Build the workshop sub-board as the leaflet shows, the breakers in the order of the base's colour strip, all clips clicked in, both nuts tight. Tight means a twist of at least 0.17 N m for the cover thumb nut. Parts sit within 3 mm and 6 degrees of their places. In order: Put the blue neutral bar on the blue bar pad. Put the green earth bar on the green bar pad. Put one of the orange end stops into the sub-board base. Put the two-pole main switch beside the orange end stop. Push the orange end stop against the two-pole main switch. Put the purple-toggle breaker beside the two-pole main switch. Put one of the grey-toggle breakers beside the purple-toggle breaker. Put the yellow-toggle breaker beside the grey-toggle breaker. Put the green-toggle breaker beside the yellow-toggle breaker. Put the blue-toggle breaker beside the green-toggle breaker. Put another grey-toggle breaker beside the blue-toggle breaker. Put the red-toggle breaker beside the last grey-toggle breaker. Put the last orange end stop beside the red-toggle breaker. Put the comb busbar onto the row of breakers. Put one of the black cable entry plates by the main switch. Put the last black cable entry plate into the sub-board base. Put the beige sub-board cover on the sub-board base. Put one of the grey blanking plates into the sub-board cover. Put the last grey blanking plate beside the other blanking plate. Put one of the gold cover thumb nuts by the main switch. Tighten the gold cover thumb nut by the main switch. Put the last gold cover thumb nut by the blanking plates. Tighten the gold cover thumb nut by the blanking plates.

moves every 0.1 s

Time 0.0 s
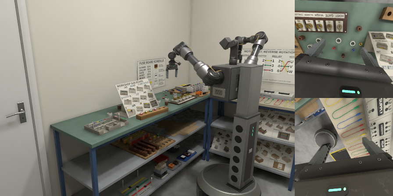C514 R738572858500600500578500562110e767497800 L558590804500600500422500438110e572518741

hold
R500498500 L500498500
R500494500e500494500 L500494500e500494500
R500488500e500488500 L500488500e500488500
R500481499e501481500 L500481499e499481500
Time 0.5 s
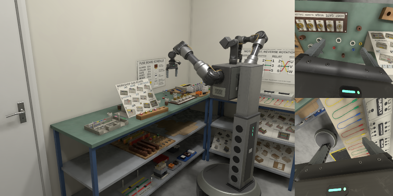C514 R738570858500600500578500562110e767495800 L558588804500600500422500438110e572515741

R500476499e500478499 L500477499e500478500
R500471499e498474498 L500471499e503474500
R500472500e497475498 L500472500e503475500
R500475500e498476499 L500474500e502476500
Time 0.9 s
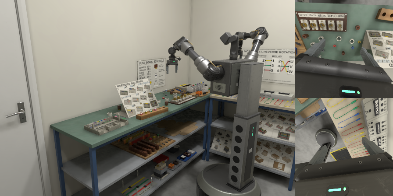C514 R738560858500600500578500562110e766485800 L558577804500600500422500438110e573506741

R500479500e501478501 L500479500e499479500
R500478500e500477500 L500477500e500477500
R500478500e501478500 L499478500e499477500
R500477500e500477500 L499477500e500477500
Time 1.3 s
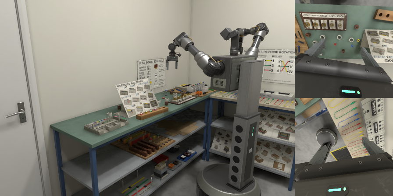C514 R738551858500600500578500562110e766476800 L558568804500600500422500438110e573497741

R500477499e500477500 L500477499e499477500
R500476500e500477500 L500476500e500477500
R500477500e500478500 L500477500e500477500
R500477500e500478500 L500478500e500477500
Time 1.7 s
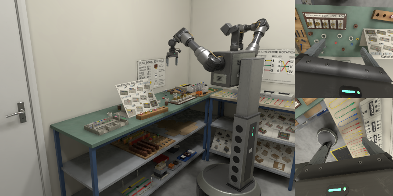C514 R738542858500600500578500562110e766467800 L558559804500600500422500438110e573488741

R500479500e501478500 L500479500e499478500
R500477499e500477500 L500478500e499477500
R500477499e500477500 L500477500e499477500
R500476500e500477500 L500476499e500476500
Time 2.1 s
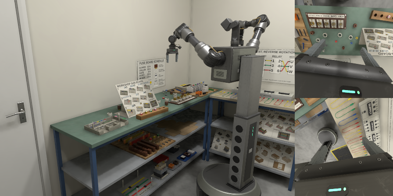C514 R738533858500600500578500562110e767458800 L558551804500600500422500438110e573479741

R500479500e501479501 L500479499e499478500
R500484500e503481502 L500484500e497480499
R500491500e503487502 L500490500e496487500
R500496500
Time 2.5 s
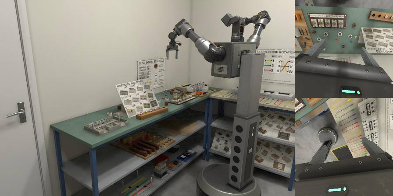C514 R738526858500600500578500562110e767451801 L558544804500600500422500438110e572471741

hold
hold
hold
hold
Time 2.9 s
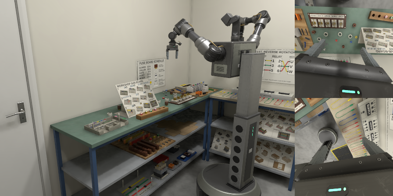C514 R738526858500600500578500562110e767451800 L558544804500600500422500438110e572471741

R492499496500496500500 L498505493500501500494
R482499492500492500500 L495513485500502500500
R466499485500485500500e495500504 L490523473500504500500
R453499480500479500500e493501508 L485531464500505500500
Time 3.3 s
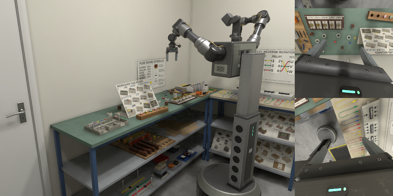C514 R730526855500600500569500572110e766450801 L556550797499600500419499441104e565472736

R444499476500475500500e488499510 L483536458500506499500
R442499475500474500500e485499513 L484537457500507499500
R444499476500474500500e481498514 L485536458500507500500
R445500477500474501500e478500518 L486536459500506500500
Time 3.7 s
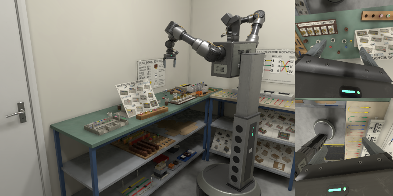C514 R710526846501600501544499590110e760450806 L550563782500600500415500447104e550477722

R445500477499474501500e474501520 L486536459500506500500
R444500476499474501500e470502521 L486536459500506500500
R443500476499474501500e465501520 L485537458500507500500e473527465
R443500476500474501500e461500518 L484537457500507500500
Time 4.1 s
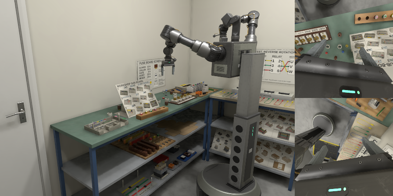C514 R686526836500600500506500600110e748449813 L544579764500600500410500456104e539485709

R448500478500477501500e462501516 L484536457500506500500
R455500480500480501500e465508520 L485536458500506500500e481528465
R469500486499485501500e473513522 L486536458500506500500e482533463
R482500492499490500500e481514520 L486535460500506500500
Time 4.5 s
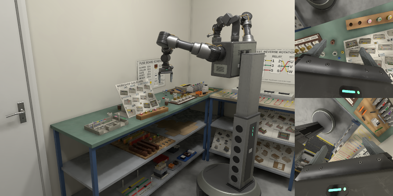C514 R670526829500600500480500598110e735452820 L538594748500600501407500464104e531497694

R492500498e490509512 L487533462499506500500
R497500499 L489529466499505500500e491528468
L492522474500504500500
L494514482
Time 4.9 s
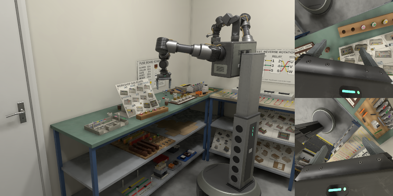C514 R668526829500600500478500598110e732454823 L533604736500600500405500470104e527508682

L497506492500501500500
R501500501
hold
hold
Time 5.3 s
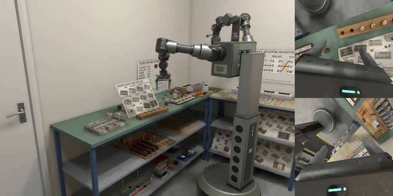C514 R669526829500600500478500598110e732454823 L533605734500600500404500470104e527509680

hold
B500500498
B502500493
L500500500 B504500486
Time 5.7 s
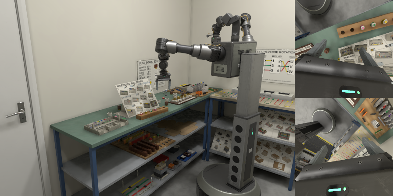C514 R670526829500600500479500598110e732454823 L533605736500600500404500471104e527509681

B506500478
R501501503 L501500503 B507500470
B509500462
L501500501500501500500 B511500455
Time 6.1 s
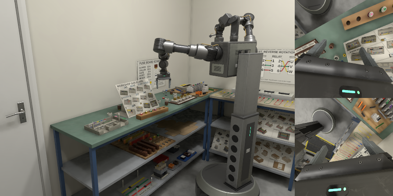C514 R677526832500600500487500599110e740454821 L534605750500600500402500479104e524509696

B513499449
R501500500 L500500501 B515499443
B516499438
B518499434
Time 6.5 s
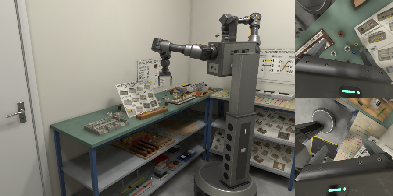C514 R694526836500600500503500600110e755454815 L540605778500600500400500495104e521509727

B519499428
B520499423
R502500500 B520498420
L501499500 B521498416
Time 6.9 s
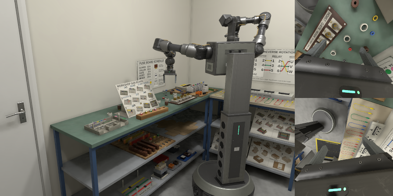C514 R721526837500600500528500596110e772454804 L557606819500600500402500520104e525509769

B522498415
B522498414
B523498412
B522498413
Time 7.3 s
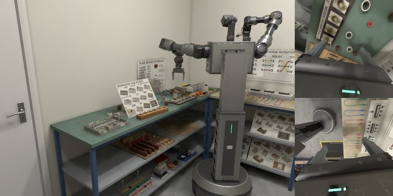C514 R748526831500600500551500586110e789454787 L585605855500600500410500544104e541509814

B523498412
B522498415
B522498415
B521498418
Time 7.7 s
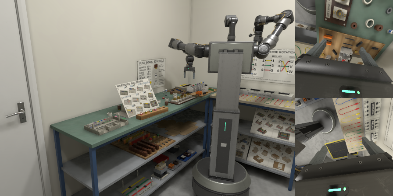C514 R772526819500600500570500571110e801454766 L620605883500600500424500565104e567509854

B520498421
B519498426
R499499499 B518498429
B517498436
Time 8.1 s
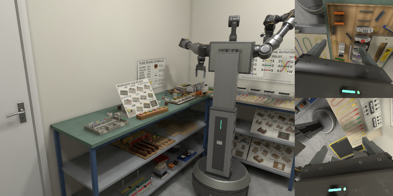C514 R790526804500600500584500555110e807454745 L654605899500600500439500579104e598509882

B516499440
L499500499 B514499446
R499500500 B512499452
B510499459
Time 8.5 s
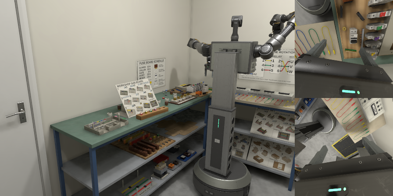C514 R801526792500600500591500541110e808454730 L680605905500600500452500588104e624509898

B509499465
B507499472
L498500500 B505499480
R499500501 B503499488
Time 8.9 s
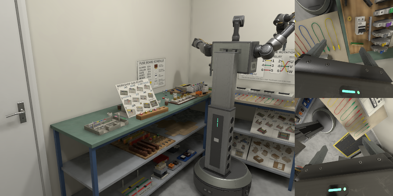C514 R805526785500600500594500535110e808454722 L693605907500600500458500591104e638509905

hold
R498499501
hold
hold
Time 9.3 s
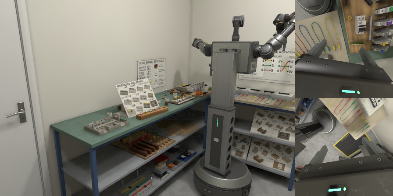C514 R805526785500600500594500534110e808454722 L693605907500600500459500591104e639509906

L500499500
hold
hold
hold
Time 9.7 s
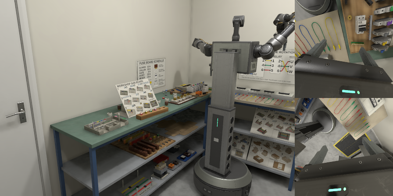C514 R805526785500600500594500534110e808454722 L694605907500600500459500591104e639509906

L490502503 B500500500
L479504507
L463508512
L451510516
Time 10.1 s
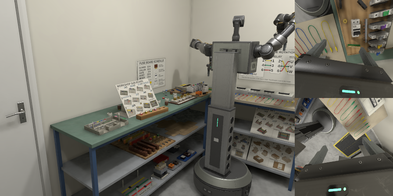C514 R805526785500600500594500534110e808454722 L684607910500600500459500591104e632511905

L444512518
L443512518
L443512519
L444511518
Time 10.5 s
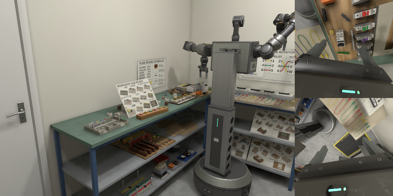C514 R805526785500600500594500534110e808454722 L661612918501600499459501591104e612517899

L445511518
L445512518
L444512519
L443512519
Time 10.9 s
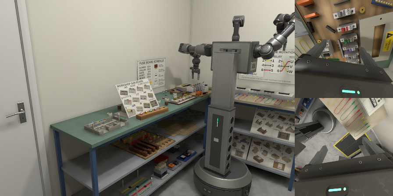C514 R805526785500600500594500534110e808454722 L640617925501600499459501591104e598522892

L443512519
L445512518
L444511518
L445511518501499501500
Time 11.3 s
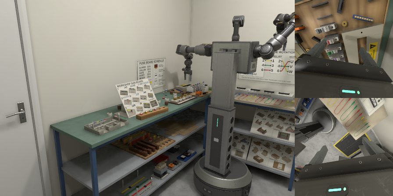C514 R805526785500600500594500534110e808454722 L617621933501600499459501591104e590526886

L446511517
L453510516
L465507512
L478504508
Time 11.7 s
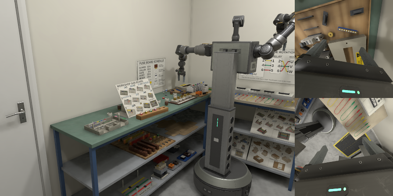C514 R805526785500600500594500534110e808454722 L600625938500600500458500591104e589527885

L490502504
hold
hold
L500499500500500500500
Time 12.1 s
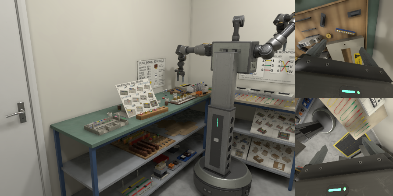C514 R805526785500600500594500534110e808454722 L599625939500600500458500591104e590527885

hold
hold
hold
L501500500
hold
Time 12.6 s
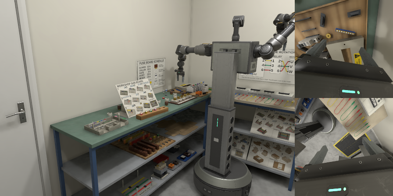C514 R805526785500600500594500534110e808454722 L599625939500600500458500591104e590527885

L498502499500499500496
L492506497
L487516496500497500500
L485529495500497500500
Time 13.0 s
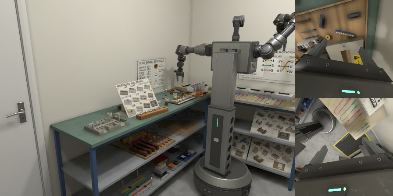C514 R805526785500600500594500534110e808454722 L596628938500600500456500590100e590528885

L487537496500497500500e510510507
L493538497e512515507
L499532499
L500523499
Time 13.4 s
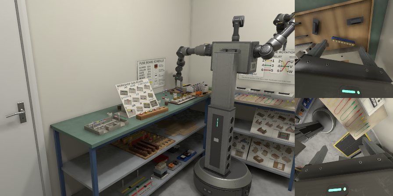C514 R805526785500600500594500534110e808454722 L593642937500600500454500589100e594532888

L500513500
hold
hold
L500499499
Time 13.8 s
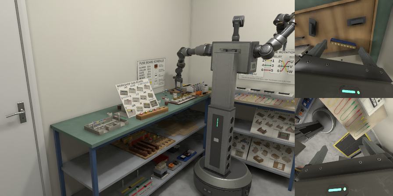C514 R805526785500600500594500534110e808454722 L593645937500600500454500589100e596534889

hold
hold
hold
L500493500
L500486500
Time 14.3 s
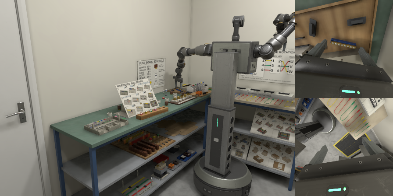C514 R805526785500600500594500534110e808454722 L593645937500600500454500589100e595534889

L500474500
L500466500
L500463500
L500466499
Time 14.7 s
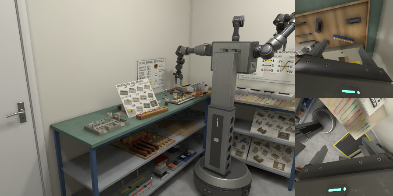C514 R805526785500600500594500534110e808454722 L593633937500600500454500589100e590529885

L500475499
L500484500
L500493500
hold
